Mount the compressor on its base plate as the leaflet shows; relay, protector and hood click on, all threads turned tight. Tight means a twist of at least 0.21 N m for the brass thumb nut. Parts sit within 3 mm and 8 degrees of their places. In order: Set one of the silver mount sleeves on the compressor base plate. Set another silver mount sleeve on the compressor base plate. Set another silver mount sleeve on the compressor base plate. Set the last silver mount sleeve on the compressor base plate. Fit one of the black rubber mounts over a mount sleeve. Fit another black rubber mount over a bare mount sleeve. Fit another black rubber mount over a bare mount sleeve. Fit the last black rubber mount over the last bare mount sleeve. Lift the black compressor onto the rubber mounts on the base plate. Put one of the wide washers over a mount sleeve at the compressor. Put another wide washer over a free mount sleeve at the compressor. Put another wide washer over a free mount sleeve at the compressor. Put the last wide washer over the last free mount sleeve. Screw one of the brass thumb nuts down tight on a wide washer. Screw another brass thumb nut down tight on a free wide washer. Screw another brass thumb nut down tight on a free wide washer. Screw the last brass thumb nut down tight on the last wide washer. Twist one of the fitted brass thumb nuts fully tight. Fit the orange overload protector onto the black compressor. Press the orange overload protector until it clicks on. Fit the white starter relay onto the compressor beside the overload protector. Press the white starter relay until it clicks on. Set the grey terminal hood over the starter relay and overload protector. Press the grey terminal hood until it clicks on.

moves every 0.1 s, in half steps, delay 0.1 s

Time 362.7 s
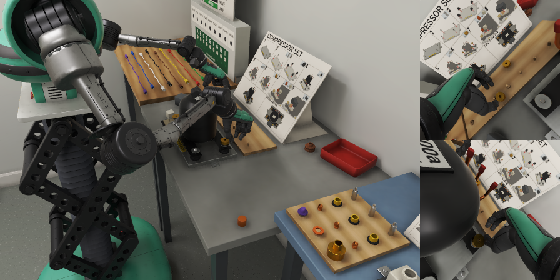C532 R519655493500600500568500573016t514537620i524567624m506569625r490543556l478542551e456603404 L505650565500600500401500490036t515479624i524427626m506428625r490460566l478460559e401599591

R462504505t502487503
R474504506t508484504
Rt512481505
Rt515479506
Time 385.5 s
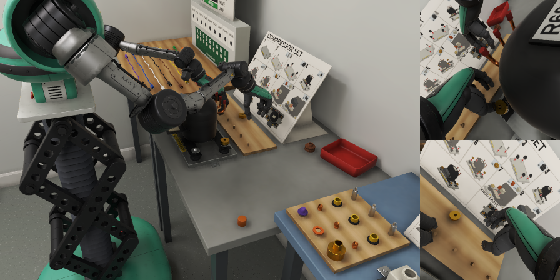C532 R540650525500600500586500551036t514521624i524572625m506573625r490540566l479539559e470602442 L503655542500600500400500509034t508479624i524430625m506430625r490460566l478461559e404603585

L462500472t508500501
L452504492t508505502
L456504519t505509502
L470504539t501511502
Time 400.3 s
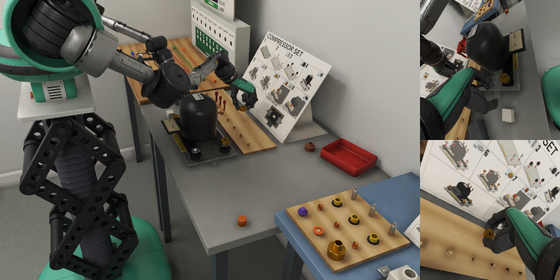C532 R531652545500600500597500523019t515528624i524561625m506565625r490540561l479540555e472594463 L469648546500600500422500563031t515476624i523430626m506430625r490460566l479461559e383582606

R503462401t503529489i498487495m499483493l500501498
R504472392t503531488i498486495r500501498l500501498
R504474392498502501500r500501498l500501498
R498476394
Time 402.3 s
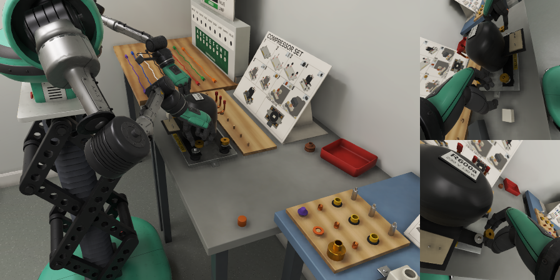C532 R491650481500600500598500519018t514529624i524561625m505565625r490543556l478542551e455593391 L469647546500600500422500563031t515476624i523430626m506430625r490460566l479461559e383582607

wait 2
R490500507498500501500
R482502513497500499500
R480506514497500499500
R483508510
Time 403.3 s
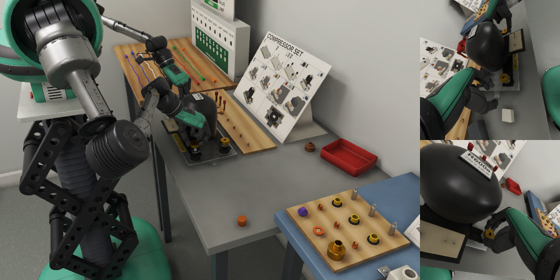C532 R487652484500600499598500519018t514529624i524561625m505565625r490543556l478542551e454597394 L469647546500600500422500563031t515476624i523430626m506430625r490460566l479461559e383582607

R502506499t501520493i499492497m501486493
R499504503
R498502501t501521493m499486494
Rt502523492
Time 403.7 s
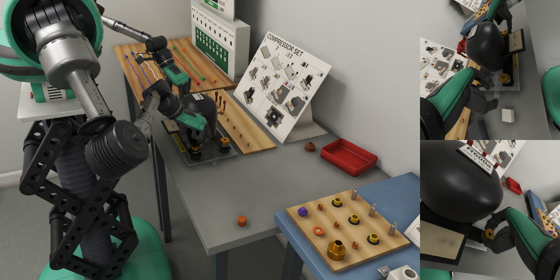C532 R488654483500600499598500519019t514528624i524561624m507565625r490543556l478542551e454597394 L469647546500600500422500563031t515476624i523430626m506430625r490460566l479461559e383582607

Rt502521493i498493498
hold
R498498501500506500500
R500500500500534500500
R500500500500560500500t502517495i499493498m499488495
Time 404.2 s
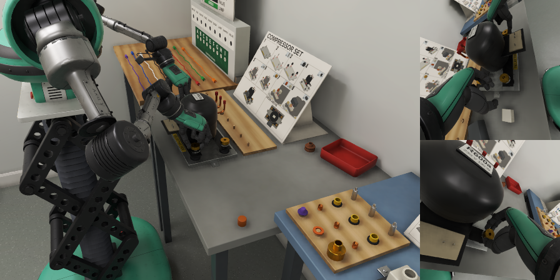C532 R488654483501600499599500515019t514529624i523561625m507565625r490543556l478542551e454597394 L469647546500600500422500563031t515476624i523430626m506430625r490460566l479461559e383582607

R500500500500552500500t501506499i500498500m500496499
R497500499500528500500t500499500i500501500m500501500
R497498495501512502500t501499500i500502500m500501500
R498498492501500502500t501498500i500502500m500501500
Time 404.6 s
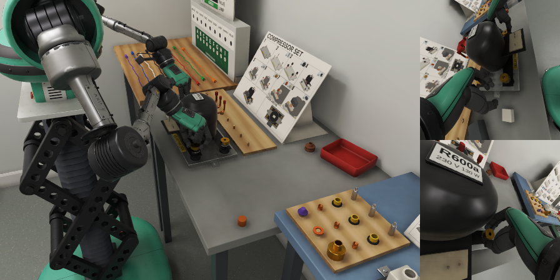C532 R488654483500600499599500485022t513528624i524563625m507567626r490543556l478542551e451605402 L469648546500600500422500563031t515476624i523430626m506430625r490460566l479461559e383582607

R499498494500472500500t500497500i500502500m500501500e510470466
R499500498500448500500t500496500i499503500m500503500
R504502500502458499500i499502499
R512502506m500501500
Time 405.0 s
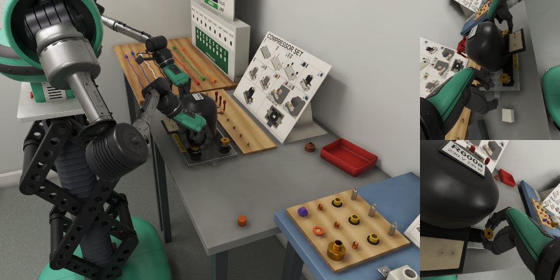C532 R488654482500600499600500507029t514524624i524566625m507570626r490543556l478542551e453600397 L469647546500600500422500563031t515476624i523430626m506430625r490460566l479461559e383582606

R516502519500496500500i500502500r500498502l500499502
R520500533t501501500r500498504l500499503
R533500526t501503500r500499502l501498502
R543500511r500500501l500500501
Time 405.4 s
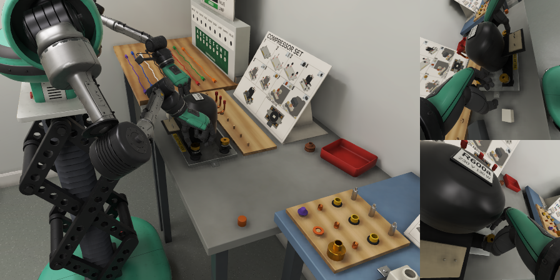C532 R491654487500600500599500511034t515520624i523568625m507570626r490541558l478541553e454600398 L469647546500600500422500563031t515476624i523430626m506430625r490460566l479461559e383582606

R540500487t499504499r500500501l500500501
R530500470t498505499
R509502458t496503499
R487502455t494500500
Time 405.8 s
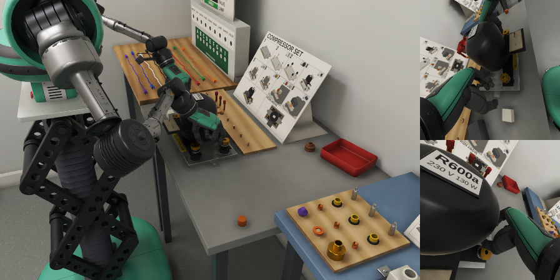C532 R499654484500600500599500510025t519529623i523568625m507570626r490541560l478540554e456598397 L470648546500600500422500563031t515476624i523430626m506430625r490460566l479461559e383582607

R468502466t493496501
R455502484t494492501
R453502509t497490502e494506501
R463502529t501488502
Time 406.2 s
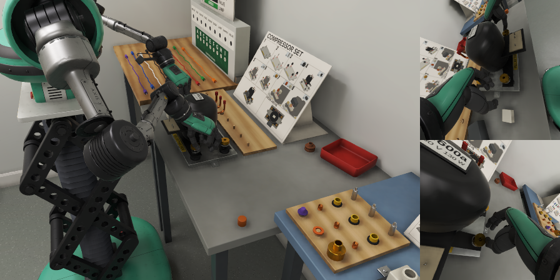C532 R493654479500600500599500510024t510530622i523568625m507570626r490541560l478540554e453596392 L470647545500600500423500563031t515476624i523430626m506430625r490460566l479461559e383582606

R486500544t504491502
R506500546t507496501
R528500531t506501500
R540500510t504504500
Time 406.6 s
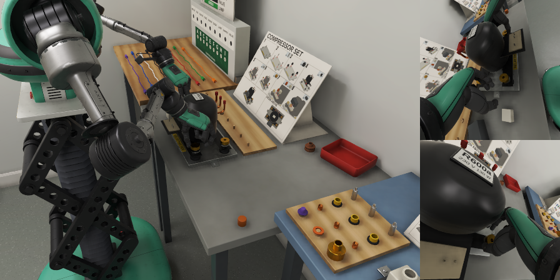C532 R491654487500600500599500511037t513517625i523568625m507570626r490541560l478540554e454600398 L469647546500600500422500563031t515476624i523430626m506430625r490460566l479461559e383582606

R540500485t502505499
R529500468t500505499
R509500458t497505499
R487500455t493503500
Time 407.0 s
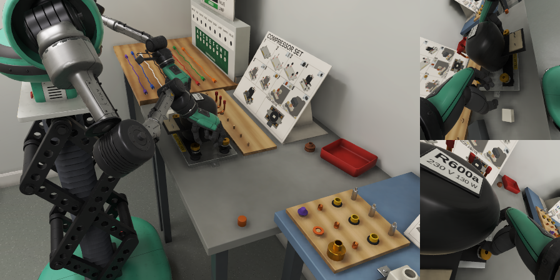C532 R499654485500600500599500510030t521524624i523568625m507570626r490541560l478540554e456599399 L469647546500600500422500563031t515476624i523430626m506430625r490460566l479461559e382582607

R468504466t491498500
R455504484t491493501
R452504510t494489502
R459502531t499487502e501520520
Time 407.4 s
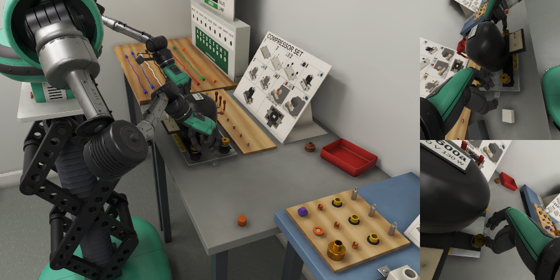C532 R494654479500600500599500510022t510532622i523568625m507570626r490541560l478540554e453596392 L470647545500600500423500563031t515476624i523430626m506430625r490460566l479461559e383582606

R481502544t502489502
R508500545t507494501
R528500531t507500501
R540500510t506504500
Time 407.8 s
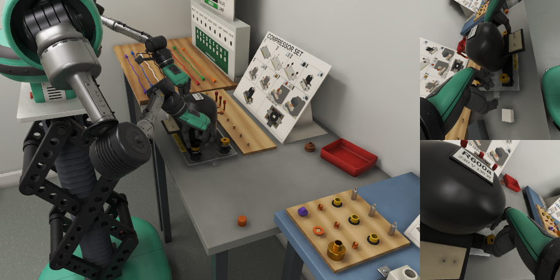C532 R491654487500600500599500511038t511516624i523568625m507570626r490541560l478540554e454601398 L469647546500600500422500563031t515476624i523430626m506430625r490460566l479461559e383582607

R538500486t503505500
R529500468t500507500
R509500458t497507499
R489502454t491506499
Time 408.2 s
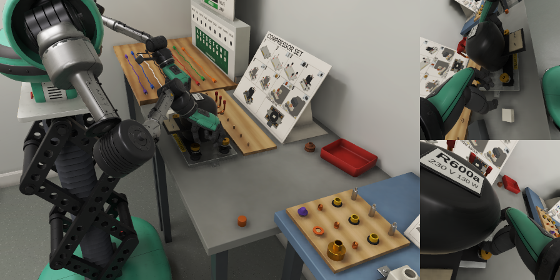C532 R498654485500600500599500510032t523522624i523568625m507570626r490541560l478540554e456599399 L469647546500600500422500563031t515476624i523430626m506430625r490460566l479461559e382582607

R468504465t489500500
R454504482t490494501
R452504510t494490502
R461502530t499488502
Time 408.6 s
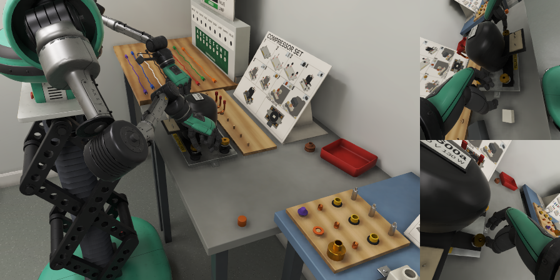C532 R493654479500600500599500510022t510532622i523568625m507570626r490541560l478540554e453596392 L470647545500600500423500563031t515476624i523430626m506430625r490460566l479461559e383582607

R483500544t503490501
R506500546t507495501
R527500534t509500500e516512530
R539500512t508505500e519498516
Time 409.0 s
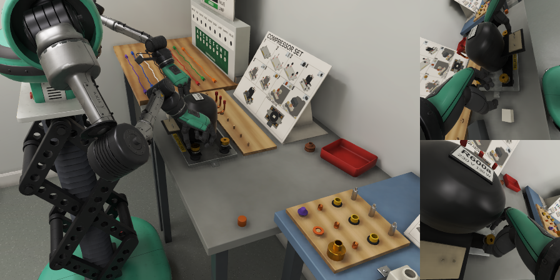C532 R491655487500600500599500511039t510515624i523568625m507570626r490541560l478540554e453601398 L469647546500600500422500563031t515476624i523430626m506430625r490460566l479461559e383582606

R540500487t504507500
R532500469t501508499
R509500458t497507499
R487502455t494504499
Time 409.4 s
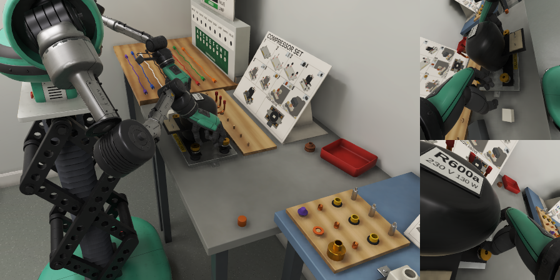C532 R499654485500600500599500510030t521524624i523568625m507570626r490541560l478540554e456599399 L469648546500600500422500563031t515476624i523430626m506430625r490460566l479461559e382582607

R466502465t492500500
R453504485t492495501
R452504510t495491502
R461504530t499488502
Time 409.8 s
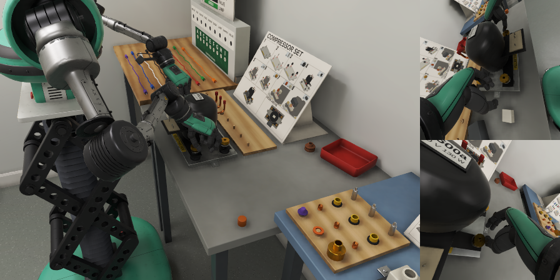C532 R494654479501600500599500510020t511534621i523568625m507570626r490541560l478540554e453596392 L470647545500600500423500563031t515476624i523430626m506430625r490460566l479461559e383582607

R481502544t503488502
R505500547t508494502
R527498534t510500501
R540500514t508505500
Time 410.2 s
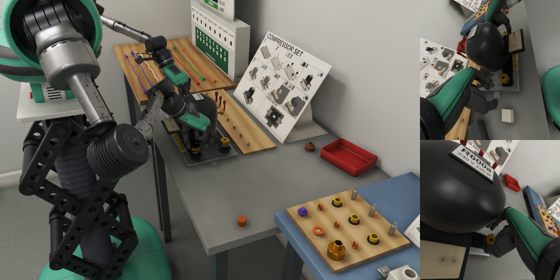C532 R491655487500600500599500511039t511515624i523568625m507570626r490541560l478540554e453601398 L469647546500600500422500563031t515476624i523430626m506430625r490460566l479461559e383582606

R541500489t505507500e514486493
R530500470t501507500e508476476
R509500458t498506500
R487502455t494504499
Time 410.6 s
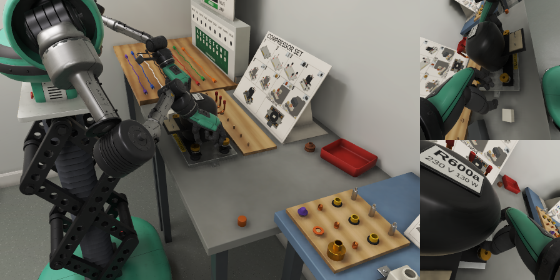C532 R499655485500600500599500510030t522524624i523568625m507570626r490541560l478540554e456600399 L470647546500600500422500563031t515476624i523430626m506430625r490460566l479461559e383582607

R467502467t492500499
R453504485t492495500
R452504510t494490501
R457502527t498487503
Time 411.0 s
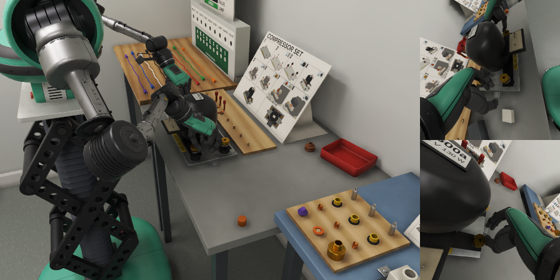C532 R494655479501600500599499510019t512535621i523568625m507570626r490541560l478540554e453596393 L470647546500600500422500563031t515476624i523430626m506430625r490460566l479461559e383582607

R472500529t503487503
Rt508492502
R496500506t508497501
Rt504501500
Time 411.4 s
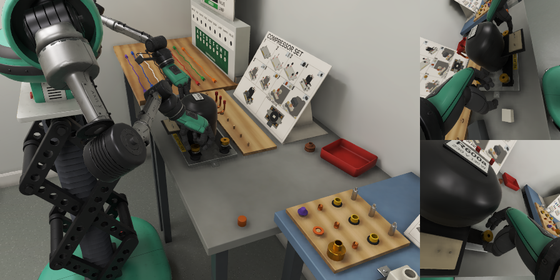C532 R489655483500600500599500511034t513520624i523568625m507570626r490541560l478540554e452599395 L469647546500600500422500563031t515476624i523430626m506430625r490460566l479461559e383582606

Rt501504500r500500502l501499502
Ri500501500l501499504
hold
R499500498t500503500r500500502
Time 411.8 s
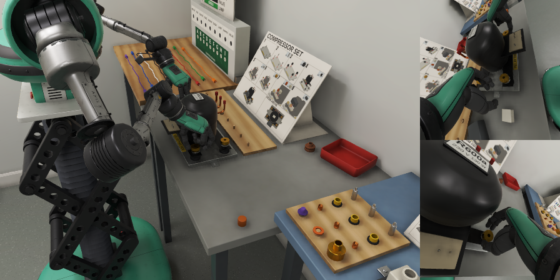C532 R489655483500600500599500511033t515521624i523569625m507570626r490541562l479539557e452599395 L469647546500600500422500563031t515476624i523430626m506430625r490460566l479461559e383582607

Rt500503500r500500502
Rt500503500
R500500500t500503500r500499501
Rr500499501
R504500509t499504499
R512502525
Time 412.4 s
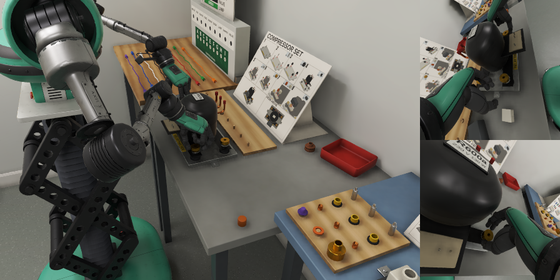C532 R489655483500600500599500511032t515523625i523569625m507570626r490540564l479539558e452599395 L469647546500600500422500563031t515476624i523430626m506430625r490460566l479461559e383582607

R526502532
R542500527t502506499
R549500505t502507499
R550500478t500508499e515480486
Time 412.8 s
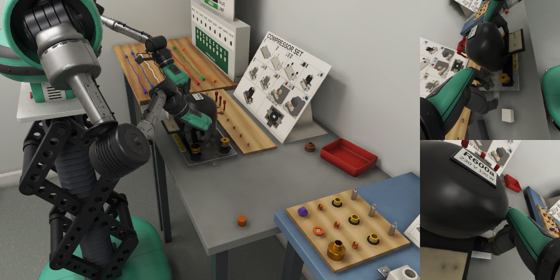C532 R493655488500600500599500511034t515521624i523569625m507570626r490540564l479539558e454602400 L469647546500600500422500563031t515476624i523430626m506430625r490460566l479461559e383582607

R528500458
R498498450t499500500
R470498461t499497501r500500501l500500501
R456498481t499496501
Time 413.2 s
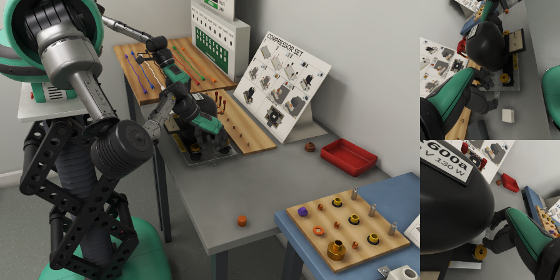C532 R499655481500600500599500510026t516528624i523569625m507570626r490540564l479539558e455597395 L470647546500600500422500563031t515476624i523430626m506430625r490460566l479461559e383582607

R452500505t499493501
R459502526t501491501
R468500531t504492501
R476496520t507496501
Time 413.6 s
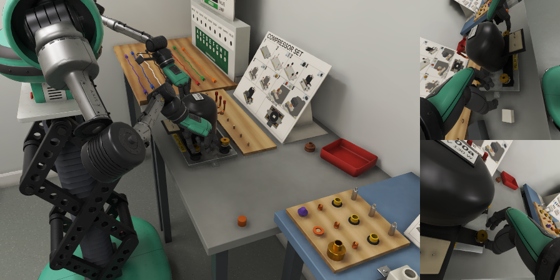C532 R491655480500600499599500510030t510524624i523569625m507570626r490540565l479539559e452598393 L470647546500600500422500563031t515476624i523430626m506430625r490460566l479461559e383582607

R486496507500480500500
R494498501500444500500t501502500r500500501
R498498496500434500500t499507500i500496501m500494500l500500501
R499498498501456502500
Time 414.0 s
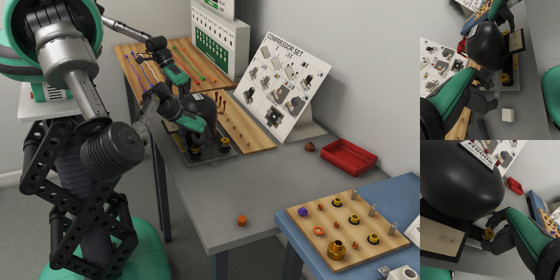C532 R487655483500600499596500528034t516521625i523569625m507570626r490540565l479539559e452595391 L469647546500600500422500563031t515476624i523430626m506430625r490460566l479461559e383582607

R500500500503480501500t499506500i500495500m500494499
Rt500505500i500493500m500499499
R498500501500498500500t500501499i500497499m500498499
Rt501513496i499493498m499492497r500500499l501500499
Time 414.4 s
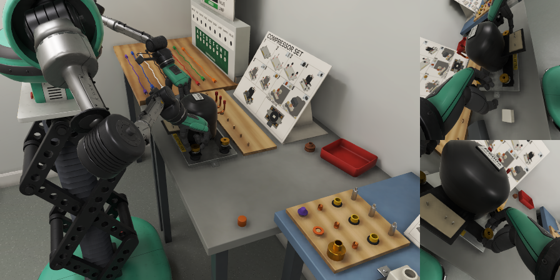C532 R488655482500600500588500547024t515527625i524565626m507566626r490540566l478539560e454590387 L470647546500600500422500563031t515476624i523430626m506430625r490460566l479461559e383582607

R500500500500522500500t502524491i498488495m499486494r500500497l501500497e502514513
R500498500500560500500t503532488i498483494m499482493
R500498500500588500500t502523492i498488496m500486495r500500497l501500497
R499498498500598500500r500500497l500500498
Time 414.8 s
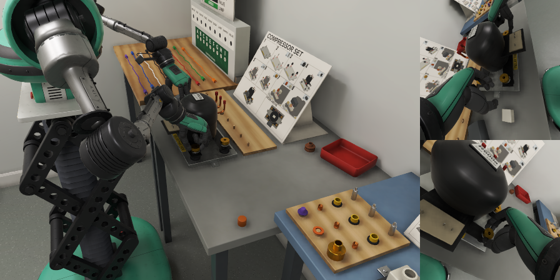C532 R488655482500600500595500530020t515529624i524563625m506565625r490540564l479539557e453594390 L470647546500600500422500563031t515476624i523430626m506430625r490460566l479461559e383582607

R499498498498600501500t503525491i498488496m499485494l500500498e479576590
R499498498498600501500t504528489i498486495m499483493r500500497l500500498
R498498496498578501500t504531487i497484494m498481492r500500497l500501498
R496498497498542501500l500501498
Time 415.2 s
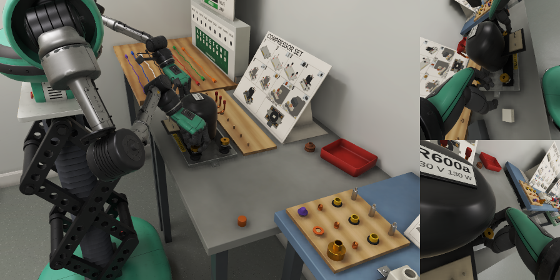C532 R488655483500600501592500462020t514529624i524563625m507565626r491540561l479540555e448610408 L470647546500600500422500563031t515476624i523430626m506430625r490460566l479461559e383582607

Rt505531487r500501498l500501498
Rm500481491l500501498
hold
R497498495500496500500t503516495i499492497m500490496
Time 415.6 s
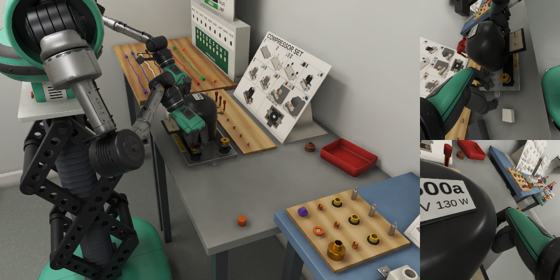C532 R488655483500600500584500445019t514530624i523563625m505566626r491541558l479541552e447613413 L470648546500600500422500563031t515476624i523430626m506430625r490460566l479461559e383582607

R496498495500490500500t499500500i500499500m499500500r500499501l500499501
R496498495500490500500t499499500i500501500m499501500
Rt499499500i499501500m499501500
R499500498500478500500t499499500i499501500m499502500
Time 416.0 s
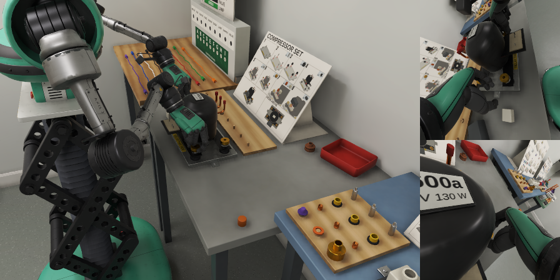C532 R488655483500600500586500449023t515528624i524565626m506567626r491540558l478540552e447612412 L470648546500600500422500563031t515476624i523430626m506430625r490460566l479461559e383582606

R500500500500444500500t499498500i499501500m499503500
R499500498500418500500t500496499i500503499m500503499r500500502l500500502e526444419
R499500498500410500500t500496499i500504499m501502499l501499504
R500500500500408500500t501498500m501500499r499501504l500499503
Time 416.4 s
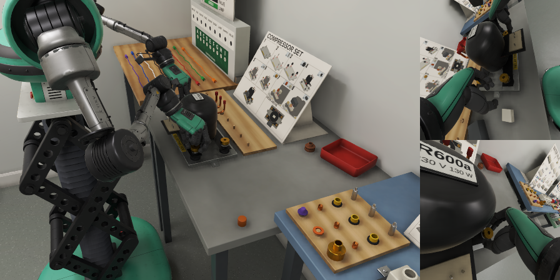C532 R487655482500600500598500480028t514525624i523568626m505570626r491540559l478540553e449606402 L469647546500600500423500563031t515476624i523430626m506430625r490460566l479461559e383582606

R499498503500408500500i500501500m501500500r499501504
R498498501500424500500t501503501i500497500m501495500r500500505l500500504
R500496500503454501500t500504500r500500504
R500498500503480501500t500504500i500496500m500495500
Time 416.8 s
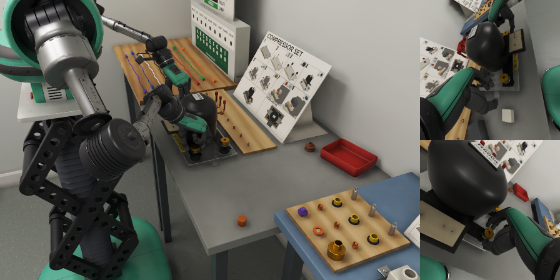C532 R487655482500600499592500539031t515524624i524570625m506569625r490540564l478539557e453592389 L469647546500600500422500563031t515476624i523430626m506430625r490460566l479461559e383582607

Rt500504500i500497500m500500499
Rt500501500i500497500
Rt500499500i500496500m500501500
R500498500500520500500t501511497i499496499m500493498r500500499l501500499
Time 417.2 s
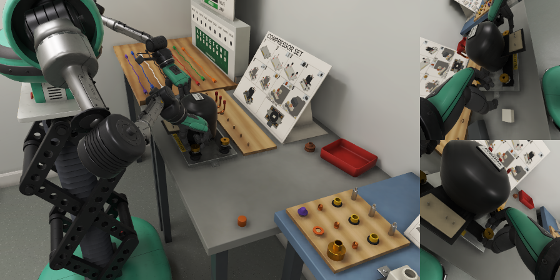C532 R487655482500600500588500547025t515527624i524566625m506568625r490540566l478539560e454590387 L469647546500600500422500563031t515476624i523430626m506430625r490460566l479461559e383582607

R500500500500558500500t502523493i499490497m500488496r500500497l501500497e491546537
R500500500500588500500t503525491i498489496m499487495
R502498499500600500500t503521493i499491497m499488496r500500497l501500497
R503498496498600501500t505522493i498491497m499487495r500500497l501500498
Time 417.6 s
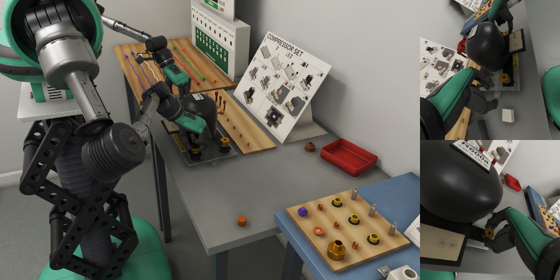C532 R487655483500600501600500505020t513530623i524563624m506567625r490540564l479539557e452598394 L469647546500600500422500563031t515476624i523430626m506430625r490460566l479461559e383582607

R502498495497600499500t506524491i498490497m499484494r500500497l500500498e480568596
R499500494497578499500t508528489i498489497m499483493r500500497l500500498
R497500493496542502500t509530488i498489496m499482492r500500497l500500498
Rt511530488m499481492l500501498
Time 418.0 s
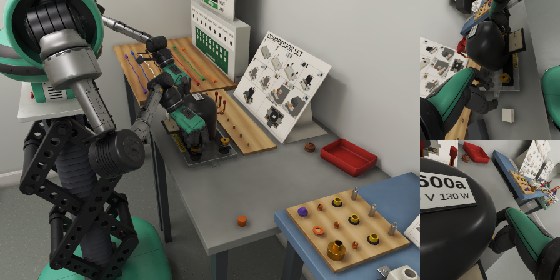C532 R488655483500600501584500446019t509531623i525561624m507568626r490540560l479540554e447613413 L470648546500600500422500563031t515476624i523430626m506430625r490460566l479461559e383582607

R497500493498502501500t512529488r500501497l500501498
hold
R497500493498498501500t507515495i498495498m499490496r500500499
R497500493498492501500t499500500i500499500m500499500r500499501l500499501
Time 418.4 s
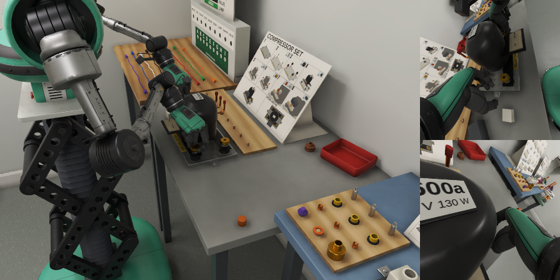C532 R488655483500600500584500446019t510531623i525562624m508568626r490541557l479540552e447613413 L470648546500600500422500563031t515476624i523430626m506430625r490460566l479461559e383582607

R497500493500490500500t500499500i500501500m500501500
Rt500498500i500501500m500501500r500500501
R497500495498478501500t500499500i499502500m500502500
R498500496498444501500t500498500i499501500m500503500
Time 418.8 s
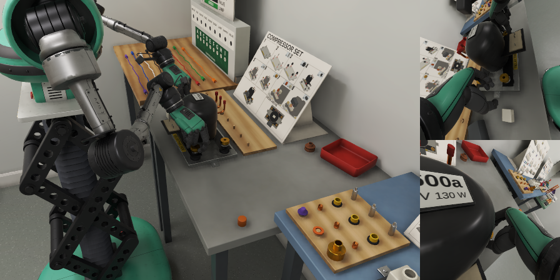C532 R488655483500600500588500453025t510528623i526565625m508570626r491540559l478540553e447611410 L469647546500600500422500563031t515476624i523430626m506430625r490460566l479461559e383582606

R499500498500418500500t500497500i499501500m500502500e523444418
R497500499500408500500m500500499
R498498501500406500500m500499500
R498498501501406502500
